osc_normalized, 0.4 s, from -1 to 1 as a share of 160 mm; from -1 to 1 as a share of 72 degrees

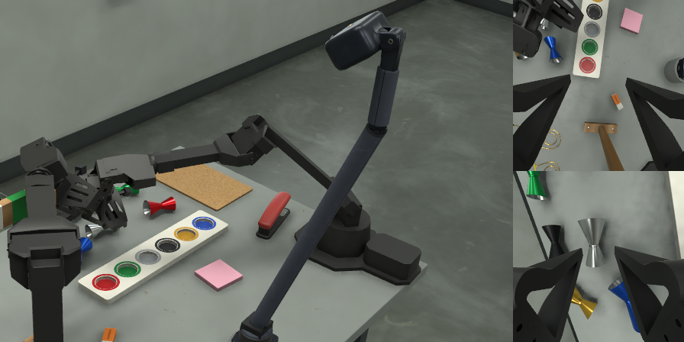R 482 -112 63, 31 -36 -88, -86 27 -42, 38. L 353 86 221, -10 -50 -86, -99 -1 11, 66. Camera -590 1096 1137, 43 -75 -50, -83 -55 10

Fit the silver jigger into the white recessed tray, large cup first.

[0.029, 0.015, -0.032, -0.006, -0.007, 0.007, -0.15, 0.000, 0.000, 0.000, 0.000, 0.000, 0.000, -1.00]
